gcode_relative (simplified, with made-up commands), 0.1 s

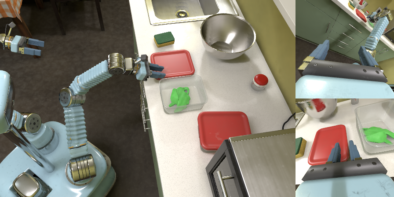R 572 -291 962, 64 -63 -44, -70 -71 0, 30. L 354 295 932, 59 -74 -32, -64 -67 38, 94. Camera -53 -666 1927, 42 30 -86, 59 -81 1

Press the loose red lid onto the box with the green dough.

G4 P0
